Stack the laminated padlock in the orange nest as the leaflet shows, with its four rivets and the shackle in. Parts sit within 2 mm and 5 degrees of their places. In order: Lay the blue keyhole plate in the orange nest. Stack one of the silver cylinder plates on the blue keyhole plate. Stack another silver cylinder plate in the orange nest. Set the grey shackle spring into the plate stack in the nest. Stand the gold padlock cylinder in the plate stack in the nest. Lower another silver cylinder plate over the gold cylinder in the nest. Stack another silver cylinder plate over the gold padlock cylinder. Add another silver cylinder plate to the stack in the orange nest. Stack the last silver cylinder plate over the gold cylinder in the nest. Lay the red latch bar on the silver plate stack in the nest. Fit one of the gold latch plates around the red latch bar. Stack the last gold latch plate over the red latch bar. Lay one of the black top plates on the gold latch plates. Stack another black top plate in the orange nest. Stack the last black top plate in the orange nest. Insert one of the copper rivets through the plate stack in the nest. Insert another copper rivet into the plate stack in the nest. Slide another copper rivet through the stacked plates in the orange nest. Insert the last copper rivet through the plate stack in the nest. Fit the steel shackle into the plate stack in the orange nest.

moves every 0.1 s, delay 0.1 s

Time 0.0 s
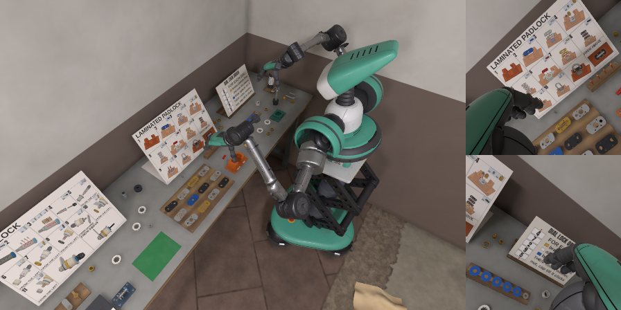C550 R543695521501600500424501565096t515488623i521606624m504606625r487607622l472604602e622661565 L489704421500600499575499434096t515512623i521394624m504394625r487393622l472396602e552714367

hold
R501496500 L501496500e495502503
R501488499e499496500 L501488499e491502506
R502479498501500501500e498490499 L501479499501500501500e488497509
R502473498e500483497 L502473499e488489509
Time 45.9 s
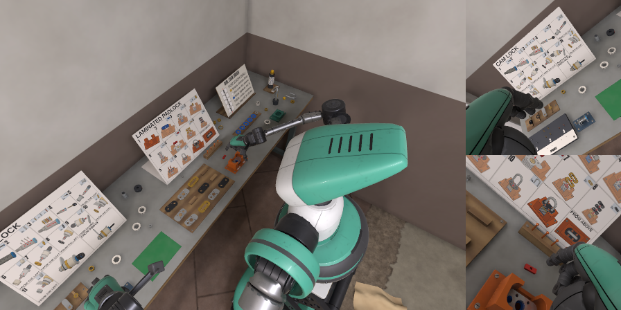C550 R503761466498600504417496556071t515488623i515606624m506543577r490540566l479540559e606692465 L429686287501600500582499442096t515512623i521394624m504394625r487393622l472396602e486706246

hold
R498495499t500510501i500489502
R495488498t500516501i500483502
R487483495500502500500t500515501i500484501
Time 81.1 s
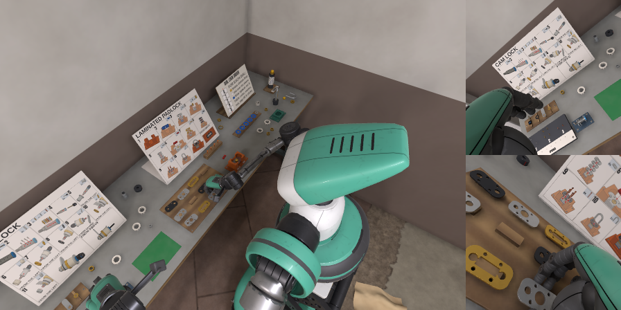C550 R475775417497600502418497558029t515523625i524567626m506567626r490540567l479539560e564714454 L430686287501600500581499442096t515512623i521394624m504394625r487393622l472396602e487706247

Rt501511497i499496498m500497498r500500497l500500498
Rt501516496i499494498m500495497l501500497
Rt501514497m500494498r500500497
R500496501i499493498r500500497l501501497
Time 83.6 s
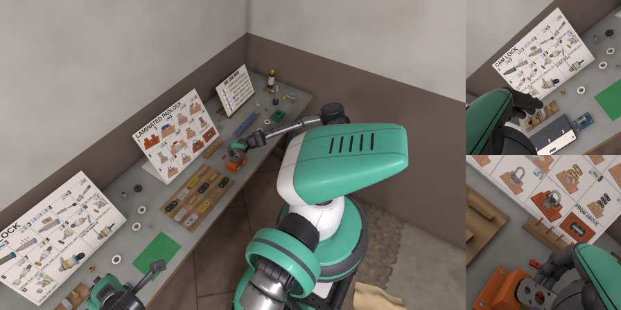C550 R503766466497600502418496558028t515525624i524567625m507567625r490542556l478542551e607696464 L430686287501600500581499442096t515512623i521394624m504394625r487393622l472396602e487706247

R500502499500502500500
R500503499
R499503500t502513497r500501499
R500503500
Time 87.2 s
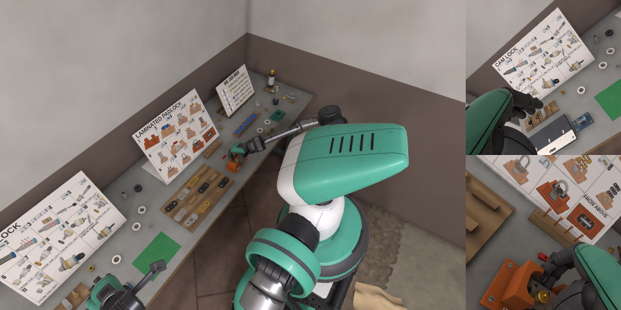C550 R503774466497600502419496559034t515522624i524570626m507571625r490543556l478542551e605699464 L430686287501600500581499442096t515512623i521394624m504394625r487393622l472396602e487706247

hold
Ri501502500
R500498500
R500491500
R499482499t500499500i500503499m500502500r500500501l500500501
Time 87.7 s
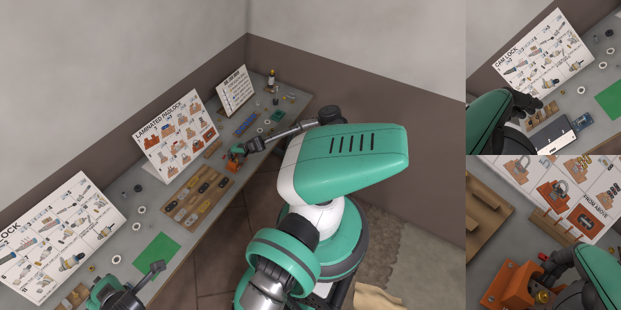C550 R503773466497600502419496559037t515521624i524573626m507572625r490543556l478542551e605699464 L430686287501600500581499442096t515512623i521394624m504394625r487393622l472396602e487706247

R494474495i500503499r500498504l500498504
R488471490r500497505l500499503
R475476481r500498506l500499504e476499503
R464487472i500499500e461505503
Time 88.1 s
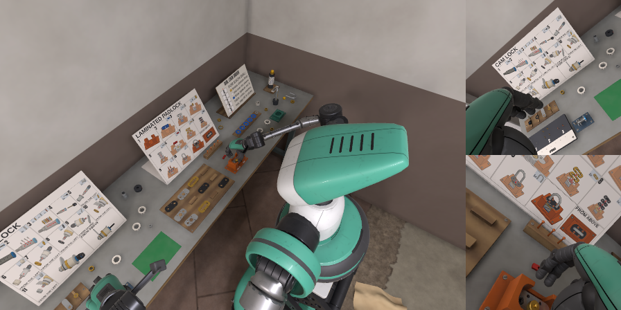C550 R499763463496600502419496559040t515520624i524576625m507574625r490540560l478541554e601698465 L430686287501600500581499442096t515512623i521394624m504394625r487393622l472396602e487706247

R458496468500499500500l501498504e453510500
R457502467r500500502e452513496
R456503467r500500502l501499503e450513491
R457504466r500500502e450512487
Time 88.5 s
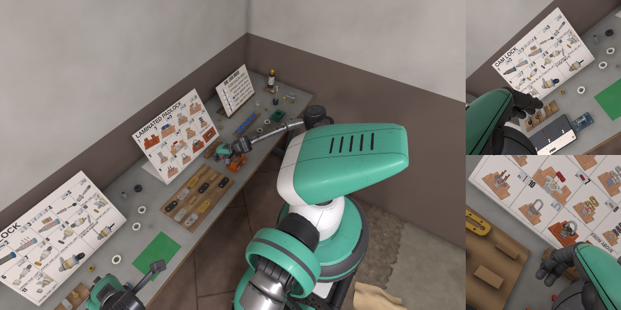C550 R481761450497600502419496558040t515520624i524575625m507574625r490540564l478539558e580702464 L430686288501600499581499442096t515512623i521394624m504394625r487393622l472396602e487706247

R457504466r500500502e451511484
R457503466e452509481
R457504467500499500500e454508477
R457503467e456506474
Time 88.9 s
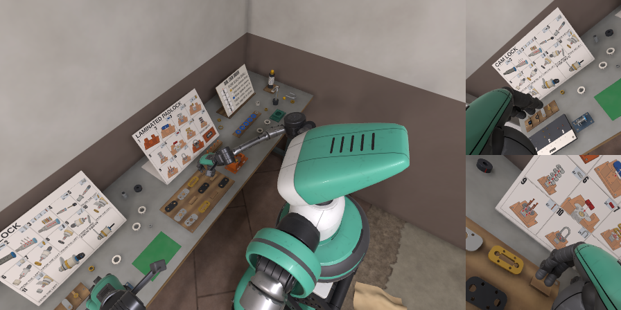C550 R463763435497600502419497558040t515520624i524575625m507574625r490540566l479539559e560706456 L430686287501600499581499442096t515512623i521394624m504394625r487393622l472396602e487706247

R459503467501499501500e458504471
R461504468e461504469
R466506473e468503470
R473510479
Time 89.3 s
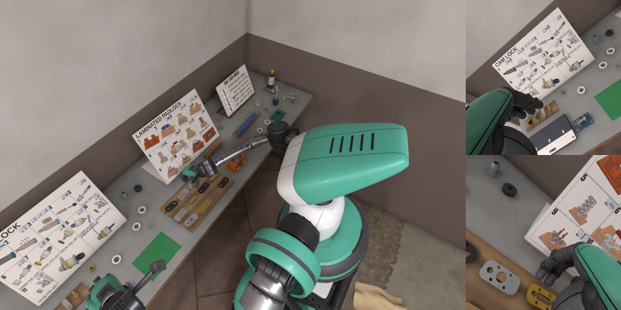C550 R446765422497600502418496557040t515520624i524575625m507574625r490540566l479539559e543708443 L430686287501600499581499442096t515512623i521394624m504394625r487393622l472396602e487706247

R484513488
R493513495
R498509499
hold
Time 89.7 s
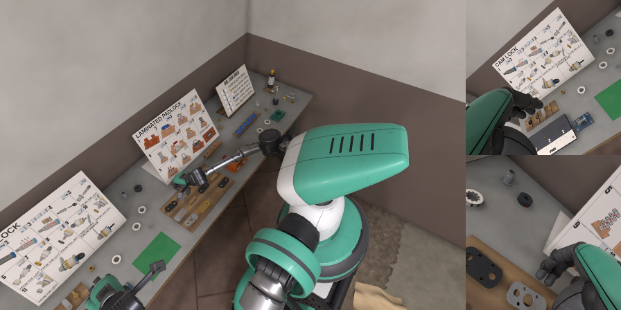C550 R439770417497600502418496557040t515520624i524575625m507574625r490540566l479539559e539710437 L430686287501600499581499442096t515512623i521394624m504394625r487393622l472396602e487706247

hold
hold
hold
R500502500
R500506500
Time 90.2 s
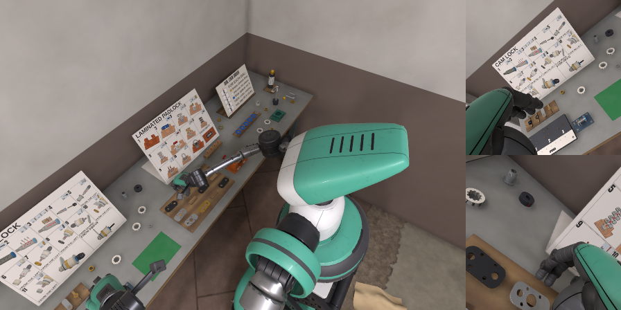C550 R439770417496600502418496557040t515520624i524575625m507574625r490540566l479539559e539710437 L430686287501600500581499442096t515512623i521394624m504394625r487393622l472396602e487706247

R500509500
R500510500
R500509499
R500507499
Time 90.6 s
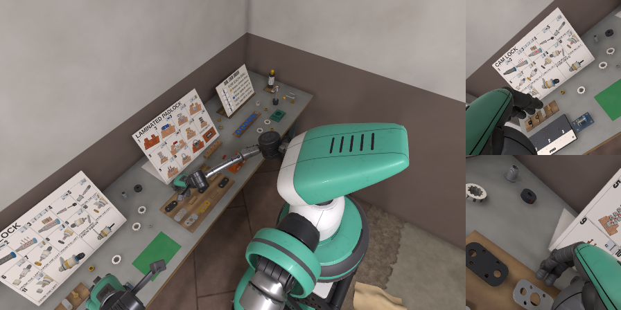C550 R439774417497600502418496557040t515520624i524575625m507574625r490540566l479539559e539712436 L430686287501600500581499442096t515512623i521394624m504394625r487393622l472396602e487706247

R500504500
hold
hold
R500501500t500502500i500499501m500497500
Rt500505500i500496501m500495500
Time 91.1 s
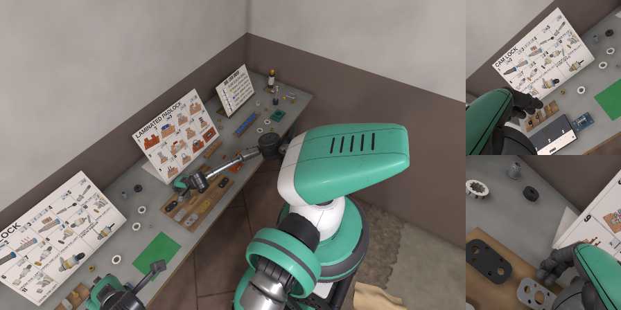C550 R439775417496600502418496557040t515520624i524575625m507574625r490540566l479539559e539712436 L430686287501600500581499442096t515512623i521394624m504394625r487393622l472396602e487706247

Rm500495500
Ri499494500m500495500
Rt500504500i500493500m500495500
Rt500504500i500493500m500495500
